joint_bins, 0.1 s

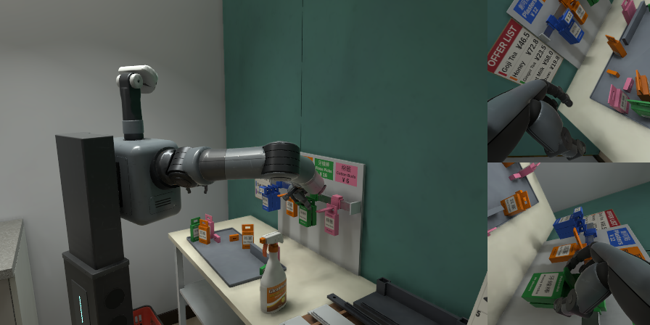R joints 50 95 -70 103 -54 15 99, 600 -304 251, 55 -18 -82, 44 89 10, 31, tips 17 14 124, 26 77 125, 6 45 63, -14 43 56. L joints 18 83 -27 126 68 -48 0, 541 275 223, 15 14 -98, -71 70 -1, 43, tips 17 -6 124, 27 -86 125, 6 -44 75, -13 -40 66. Torso joints 683. Base. Camera -526 -975 667, 74 65 -18, 66 -75 -2

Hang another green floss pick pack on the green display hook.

128 128 128 128 128 128 128 82 128 127 128 128 130 128 128 128 128 128 128 128 124 111 117 131 84 124 146 113 128 128 128 128 128 128 128 128 128 128 128 128 128 128 128 128
